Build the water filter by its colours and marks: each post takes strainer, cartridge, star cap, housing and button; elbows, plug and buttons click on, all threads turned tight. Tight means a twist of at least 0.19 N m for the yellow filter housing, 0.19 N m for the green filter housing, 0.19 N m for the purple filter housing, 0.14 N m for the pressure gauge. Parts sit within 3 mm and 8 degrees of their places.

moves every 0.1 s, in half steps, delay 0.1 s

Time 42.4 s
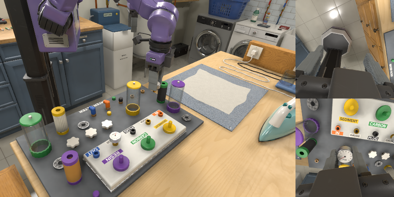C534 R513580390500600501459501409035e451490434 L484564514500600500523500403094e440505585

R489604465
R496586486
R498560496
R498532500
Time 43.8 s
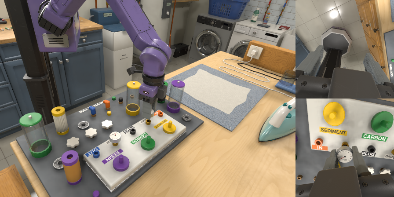C534 R511603382500600500459500409035e458499425 L484564514500600500523500403094e440505585

R500518500
hold
hold
hold
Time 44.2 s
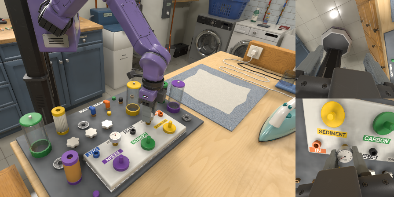C534 R511606382500600500459500409035e459501424 L484564514500600500523500403094e440505585

hold
R500502502500526500500
R500502502500556500500
R500502502500592500500
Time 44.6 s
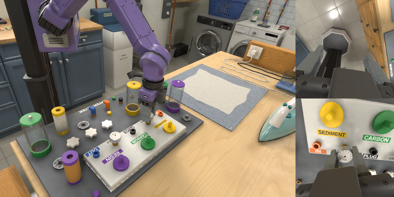C534 R511606382500600500453500412035e459501425 L484564514500600500523500403094e440505585

R500502502500620500500
R500502502500638500500e534516548
R500502502500644500500
R500502502500646500500
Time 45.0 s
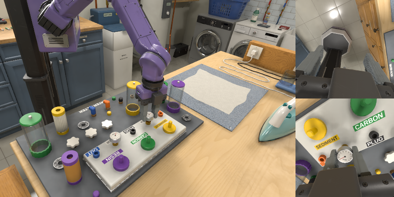C534 R511606382500600500408500460035e463502430 L484564514500600500523500403094e440505585

R500502502500648500500
R500502500500648500500
R500502500500648500500
R500502500500648500500
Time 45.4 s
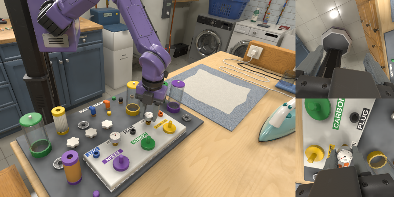C534 R511606382500600500409500541035e467505437 L484564514500600500523500403094e440505585

R500502502500648500500
R500502502500648500500e520524530
R500502502500644500500
R500502500500624500500
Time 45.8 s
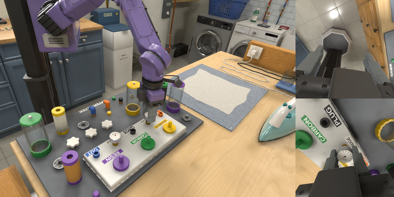C534 R511606382500600500470500595035e470508441 L484564514500600500523500403094e440505585

R500502500500598500500
R500502500500562500500
hold
hold
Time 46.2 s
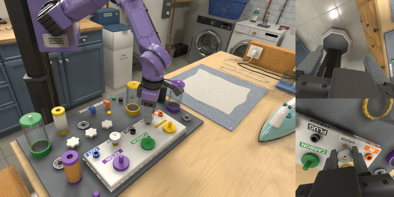C534 R511606382500600500522500598035e472510444 L484564514500600500523500403094e439505585

hold
hold
R500502500500500500510
hold
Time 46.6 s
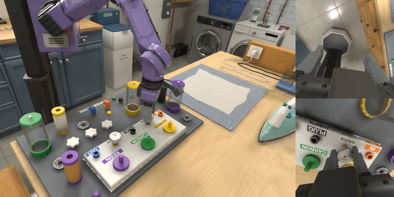C534 R511606382500600500524500597035e472510444 L484564514500600500523500403094e439505585

hold
hold
R500498500500496500500
R500498502500476500500
R500498502500448500500e498496496
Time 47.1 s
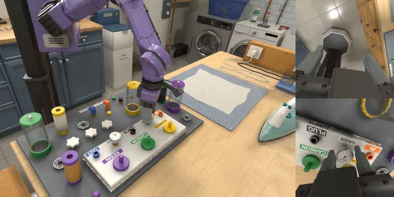C534 R511606382500600500524500597045e472511444 L484564514500600500523500403094e440505585

R500498500500414500500
R500498500500386500500
R500498500500368500500e487484479
R500500500500360500500
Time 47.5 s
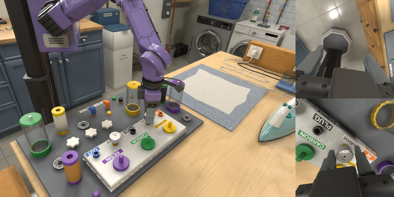C534 R511606382500600500483500599045e471509443 L484564514500600500523500403094e440505585

R500500500500358500500
R500500500500358500500
R500500500500358500500e482482472
R498500500500358500500
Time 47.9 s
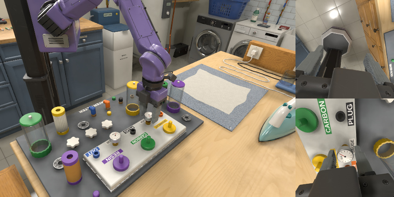C534 R511606382500600500417500556045e468506439 L484564514500600500523500403094e440505585

R498500500500358502500
R500498502500358502500
R500498502500360500500
R500498500500360500500
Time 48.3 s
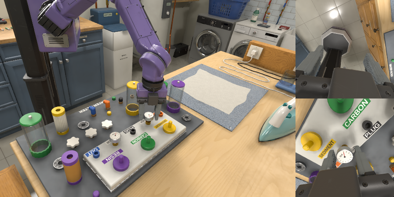C534 R511606382500600500402500478045e465503433 L484564514500600500523500403094e440505585

R500500500500358500500
R500500500500358500500
R500500500500358500500e472494457
R500500500500358500500
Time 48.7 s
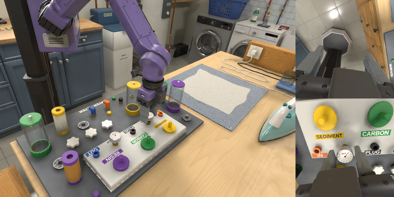C534 R511606382500600500449500414045e460501426 L484564514500600500523500403094e440505585

R500500500500358500500
R500498500500360500500
R500498500500360500500
R500500500500360500500
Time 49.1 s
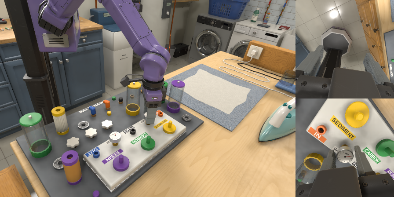C534 R511606382500600500528500404045e455500418 L484564514500600500523500403094e440505585

R500500500500358500500
R500500502500358500500
R500500500500358500500
R500500500500362500500
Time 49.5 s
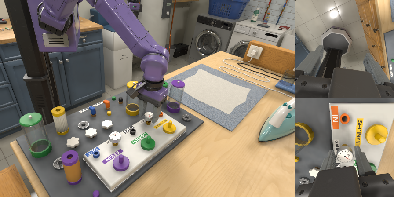C534 R511606382500600500589500454045e449502410 L484564514500600500523500403094e440505585

R500500500500382500500e480514472
R500500500500408500500
R500498502500444500500
R500498502500472500484
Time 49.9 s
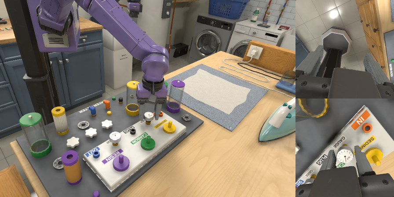C534 R511606381500600500597500523045e444505404 L484564514500600500523500403094e440505585

hold
hold
hold
R500500500500504500500
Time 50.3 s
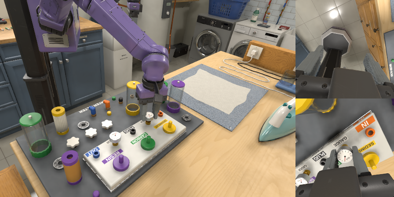C534 R511606382500600500594500535034e444505403 L484564514500600500523500403094e440505585

R500500500500524500492
R500500500500552500500
R500500500500588500500
R500500500500616500500
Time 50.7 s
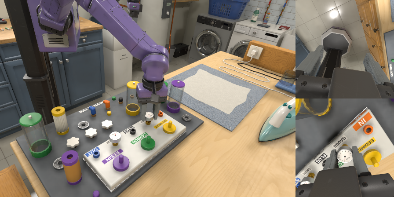C534 R511606382500600500598500518034e445504404 L484564514500600500523500403094e440505585

R500500500500632500500
R500500500498638500500
R500500500498640500500
R500500500498642500500
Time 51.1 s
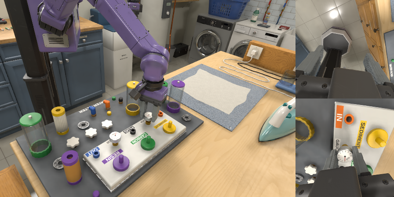C534 R511606382500600500585500447034e450501411 L484564514500600500523500403094e440505585

R500500500498642500500
R500500500500642500500
R500500500500642500500
R500500500500642502500
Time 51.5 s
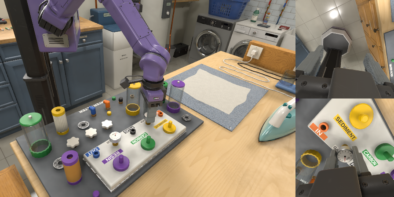C534 R511606382500600500519500402034e456500420 L484564514500600500523500403094e440505585

R500500500500640502500
R500500500500640502500
R500500500500640500500
R500500500498642500500e532516548
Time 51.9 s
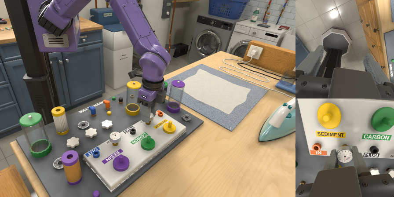C534 R511606382500600500442500419034e461501428 L484564514500600500523500403094e440505585

R500500500498642500500
R500500500500642500500
R500500500500642500500
R500500500500642502500
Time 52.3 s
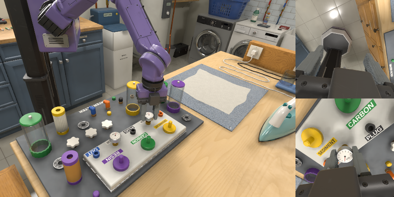C534 R511606382500600500401500487034e466504435 L484564514500600500523500403094e440505585

R500500500500642502500
R500500500500642502500e522524533
R500500500500642502500
R500500500500642502500
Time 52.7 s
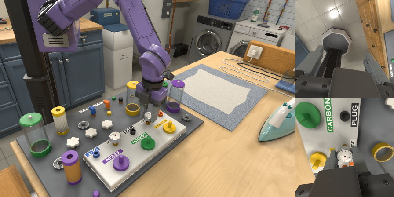C534 R511606382500600500422500563034e469507440 L484564514500600500523500403094e440505585

R500500500500642502500
R500500500500638502500
R500500500500618502500e512518519
R500500500500594500500
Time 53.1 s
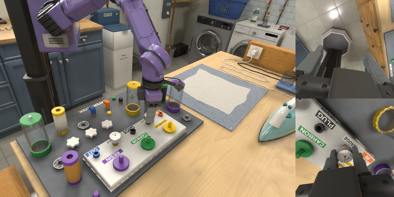C534 R511606382500600500491500600034e472510444 L484564514500600500523500403094e440505585

R500500500500558500500
hold
hold
hold
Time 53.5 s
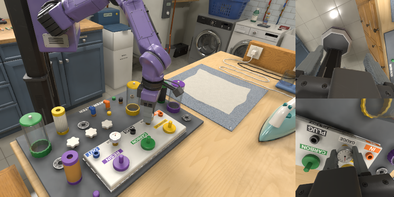C534 R511606382500600500524500597034e473512446 L484564514500600500523500403094e440505585

hold
R500500500500500500511
hold
hold
hold
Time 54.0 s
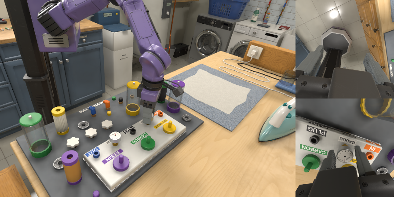C534 R511606382500600500525500597045e473512446 L484564514500600500523500403094e440505585

R500500502500496500500
R500500502500476500500
R500500500500448500500
R498500500500412500500
R500500500500386500500e492488487
